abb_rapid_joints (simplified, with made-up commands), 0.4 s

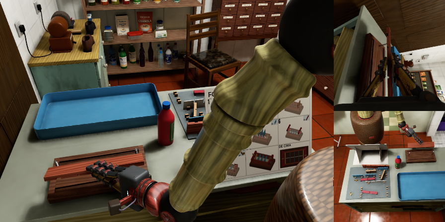R joints -61 7 95 61 35 -60 94, 457 481 131, 84 47 -28, 35 -8 93, 12. Torso joints 266. Base. Camera -14 502 678, 71 -35 -61, -44 -90 1
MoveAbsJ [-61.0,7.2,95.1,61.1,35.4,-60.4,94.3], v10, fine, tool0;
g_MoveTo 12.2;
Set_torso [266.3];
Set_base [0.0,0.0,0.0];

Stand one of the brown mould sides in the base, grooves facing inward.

MoveAbsJ [-55.6,-4.9,89.7,71.3,31.4,-42.0,94.8], v150, fine, tool0;
g_MoveTo 0.3;
Set_base [0.1,-0.1,0.0];
